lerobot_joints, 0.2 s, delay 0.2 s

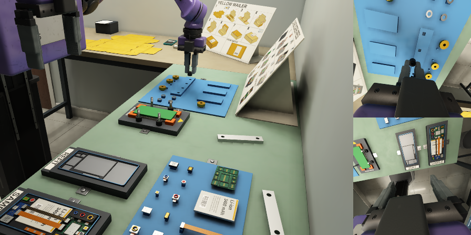R joints 158 66 46 123 81 116 -170, 380 -272 260, 0 0 -100, 0 -100 0, 94. L joints 143 43 18 109 -43 -64 -39, 478 308 76, 1 0 -100, -100 -1 -1, 16. Torso joints 698. Base. Camera 768 -700 411, -28 84 -46, 94 34 4
{"right_j1.pos": 157.8, "right_j2.pos": 66.3, "right_j3.pos": 45.7, "right_j4.pos": 123.4, "right_j5.pos": 81.2, "right_j6.pos": 116.3, "right_j7.pos": -170.4, "right_grip.pos": 100, "left_j1.pos": 142.6, "left_j2.pos": 43.2, "left_j3.pos": 18.4, "left_j4.pos": 109.2, "left_j5.pos": -42.7, "left_j6.pos": -64.1, "left_j7.pos": -38.9, "left_grip.pos": 17, "t1.pos": 697.9, "forward.pos": 0.0, "left.pos": 0.0, "turn_left.pos": 0.0}

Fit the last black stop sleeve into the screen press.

{"right_j1.pos": 157.8, "right_j2.pos": 66.4, "right_j3.pos": 45.7, "right_j4.pos": 123.4, "right_j5.pos": 81.2, "right_j6.pos": 116.3, "right_j7.pos": -170.5, "right_grip.pos": 100, "left_j1.pos": 139.6, "left_j2.pos": 27.6, "left_j3.pos": 28.5, "left_j4.pos": 115.7, "left_j5.pos": -39.9, "left_j6.pos": -57.1, "left_j7.pos": -23.6, "left_grip.pos": 0, "t1.pos": 697.7, "forward.pos": -0.1, "left.pos": 0.0, "turn_left.pos": 0.0}
